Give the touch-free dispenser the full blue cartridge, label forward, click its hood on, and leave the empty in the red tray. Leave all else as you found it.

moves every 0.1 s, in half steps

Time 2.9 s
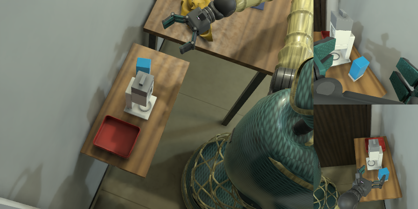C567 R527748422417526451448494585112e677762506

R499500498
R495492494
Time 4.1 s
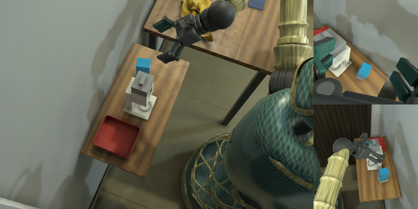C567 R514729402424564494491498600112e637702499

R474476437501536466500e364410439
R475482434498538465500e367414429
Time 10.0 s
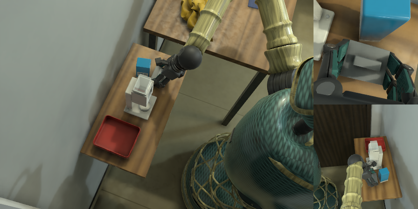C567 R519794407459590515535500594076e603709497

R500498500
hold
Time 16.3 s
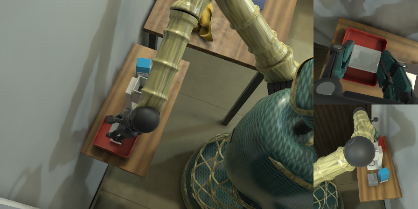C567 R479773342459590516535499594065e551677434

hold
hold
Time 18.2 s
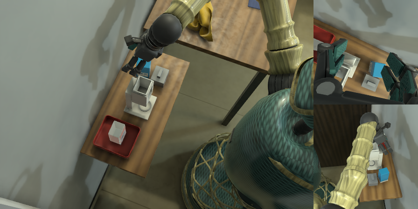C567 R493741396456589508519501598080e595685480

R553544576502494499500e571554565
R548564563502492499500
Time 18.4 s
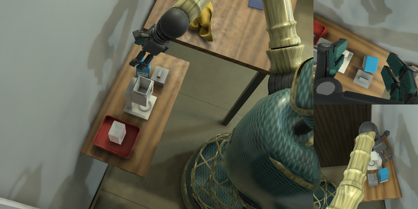C567 R499747404456589507516500599080e603691487

R542578551502494499500
R529580535502496499500
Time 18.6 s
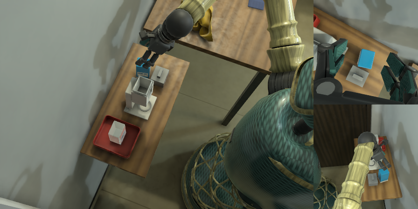C567 R503753408456589506514500599080e609698493

R516574519
R507556505
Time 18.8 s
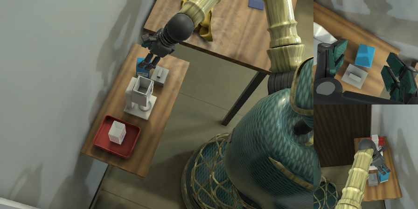C567 R505763411456589506513500599080e611702495

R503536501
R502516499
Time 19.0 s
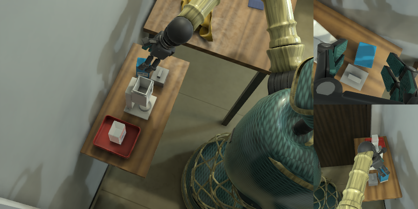C567 R505766411456590506514500599080e610703496

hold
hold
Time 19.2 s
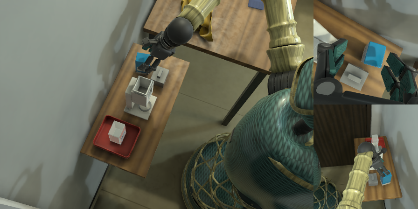C567 R505767411456590506514500599080e610703496

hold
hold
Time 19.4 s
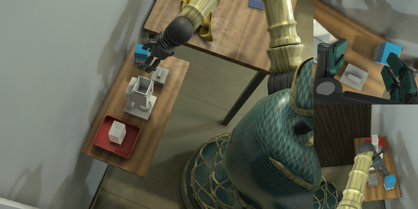C567 R505767411456590506514500599080e610703496

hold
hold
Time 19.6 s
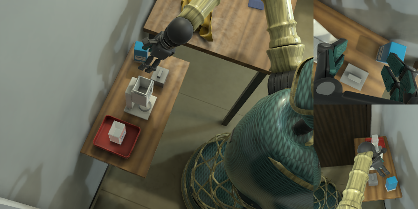C567 R505767411456590506514500599080e610703496

hold
R497500513
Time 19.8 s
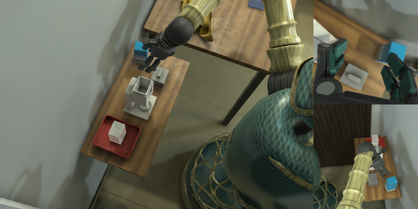C567 R505767411456590506514500599080e610703496

R495500530
R494502550e529532521
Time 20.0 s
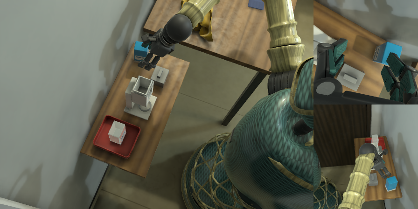C567 R505767414456590506514500599080e612704497

R493502566498502501500
R492502567499502503500
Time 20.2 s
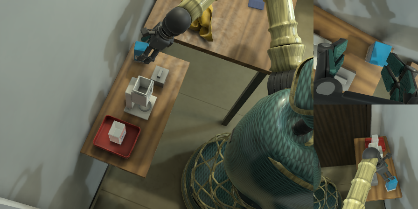C567 R504767423456589506514501599080e616709500

R493502557501502502500
R495500539
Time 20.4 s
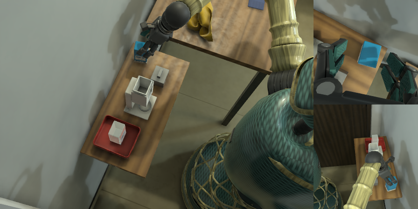C567 R503767429455589506515501599080e620712502

R497500524
hold
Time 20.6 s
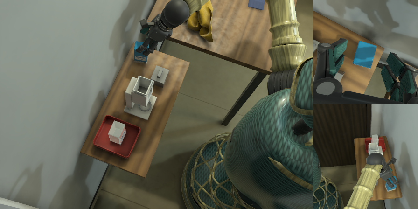C567 R503767430455589506515501599080e621713502

hold
hold
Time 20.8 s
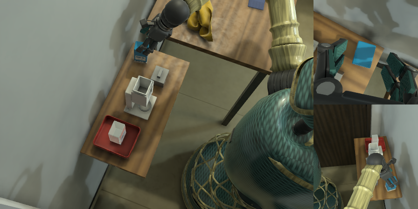C567 R503767431455589506515500599080e622713503

hold
hold
R491510500500502500486
